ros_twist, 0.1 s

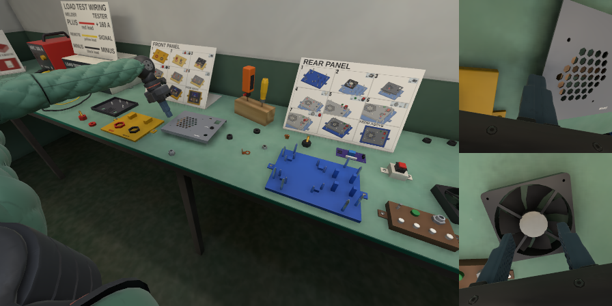R 716 -420 73, 1 0 -100, 19 -98 1, 54. L 719 633 49, 2 -37 -93, 4 -93 37, 0. Base. Head 26 39. Camera 136 39 472, 69 34 -64, 44 -90 0

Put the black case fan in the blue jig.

right_twist: {linear: {x: -0.004, y: 0.005, z: -0.009}, angular: {x: 0.02, y: 0.02, z: 0.00}}
right_gripper: {position: 0.054}
left_twist: {linear: {x: 0.000, y: 0.000, z: 0.000}, angular: {x: 0.00, y: 0.00, z: 0.00}}
left_gripper: {position: 0.000}
cmd_vel: {linear: {x: 0.000, y: 0.000}, angular: {z: 0.00}}
head: {pan: 0.00, tilt: 0.00}
